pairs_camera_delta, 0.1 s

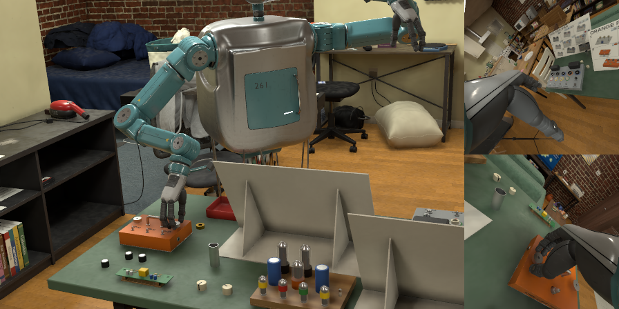R -162 196 1837, 6 95 31, -48 30 -82, 30, tips 15 24 125, 24 69 125, 6 69 125. L 533 -337 1952, 6 95 31, -41 -26 88, 96, tips 15 12 123, 21 -106 124, 4 -106 125. Base. Camera 807, -6 -95 -31

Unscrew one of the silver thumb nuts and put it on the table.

R: position x=+1 y=+3 z=+1 rotation rx=-0.1 ry=+0.9 rz=+0.2 grip=+1 thumb thumb_x=+0 thumb_y=+0 thumb_z=+0 index index_x=+0 index_y=+0 index_z=+0 middle middle_x=+0 middle_y=+0 middle_z=+0 | L: position x=+0 y=+0 z=+0 | base forward=+0 left=+0 turn_left=+0.0
